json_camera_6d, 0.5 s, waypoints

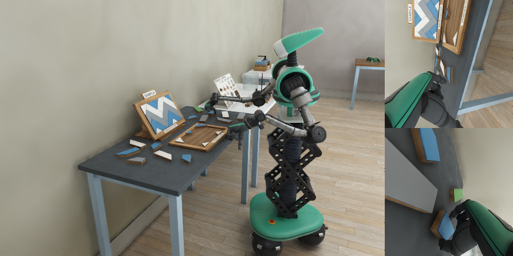R 164 -133 2495, 41 55 73, -78 -20 59, 28, tips 15 17 124, 15 76 125, 6 44 64, -10 41 57, -21 41 52. L 207 92 1634, -40 90 -19, 75 21 -62, 72, tips 15 12 123, 15 -105 124, 6 -43 74, -10 -40 66, -22 -39 60. Base. Camera 773, -3 -94 -35
{"right": {"position": [0.164, -0.133, 2.495], "rotation": [-0.475, 0.809, -0.347, -0.779, -0.203, 0.594], "gripper": 0.028, "thumb": [0.015, 0.017, 0.124], "index": [0.015, 0.076, 0.125], "middle": [0.006, 0.044, 0.064], "ring": [-0.010, 0.041, 0.057], "little": [-0.021, 0.041, 0.052]}, "left": {"position": [0.207, 0.092, 1.634], "rotation": [0.519, 0.391, 0.760, 0.754, 0.211, -0.623], "gripper": 0.072, "thumb": [0.015, 0.012, 0.123], "index": [0.015, -0.105, 0.124], "middle": [0.006, -0.043, 0.074], "ring": [-0.010, -0.040, 0.066], "little": [-0.022, -0.039, 0.060]}, "base": [0.000, 0.000, 0.000]}

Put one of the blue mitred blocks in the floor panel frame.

{"right": {"position": [0.214, -0.182, 2.482], "rotation": [-0.472, 0.811, -0.347, -0.779, -0.199, 0.595], "gripper": 0.013, "thumb": [0.016, 0.037, 0.120], "index": [0.017, 0.056, 0.121], "middle": [0.006, 0.044, 0.063], "ring": [-0.010, 0.043, 0.056], "little": [-0.021, 0.041, 0.052]}, "left": {"position": [0.207, 0.092, 1.634], "rotation": [0.517, 0.393, 0.760, 0.754, 0.211, -0.622], "gripper": 0.072, "thumb": [0.015, 0.012, 0.123], "index": [0.015, -0.106, 0.124], "middle": [0.006, -0.043, 0.074], "ring": [-0.010, -0.040, 0.066], "little": [-0.021, -0.039, 0.060]}, "base": [0.000, 0.000, 0.000]}
